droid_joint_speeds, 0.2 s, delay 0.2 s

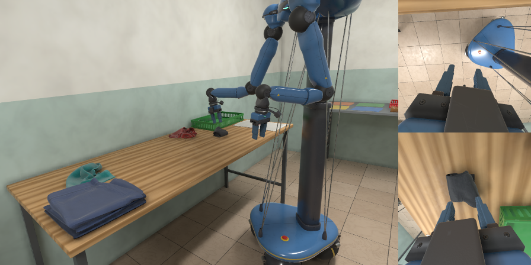R joints 29 15 75 3 -103 -79, 434 -403 108, -18 15 -97, 74 -63 -23, 48. L joints 11 -28 128 7 -98 -64, 273 225 161, 7 -11 -99, -81 -58 1, 45. Torso joints 836. Base. Camera 565 1399 505, 1 -97 -26, -100 1 -5

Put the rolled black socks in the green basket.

[-0.02, -0.04, 0.06, -0.02, 0.00, 0.03, 0.49, 0.00, 0.00, 0.00, 0.00, 0.00, 0.00, 0.52, 0.000, 0.000, 0.000, 0.00]
